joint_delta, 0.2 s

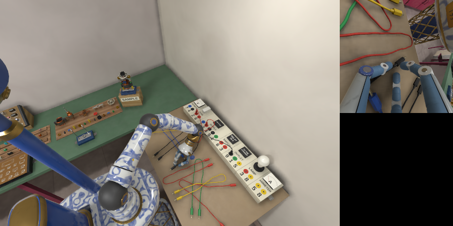R joints -43 77 -42 78 -143 -91 36, 395 117 25, -71 -19 -68, -56 74 37, 21, tips 0 -19 147, 16 9 147, -16 10 147. Torso joints 587. Base. Camera 233 -305 1052, 24 60 -76, 88 -47 -10

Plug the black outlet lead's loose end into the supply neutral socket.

R500512505498506510501501t500500500i500500499m500500499 B500500500
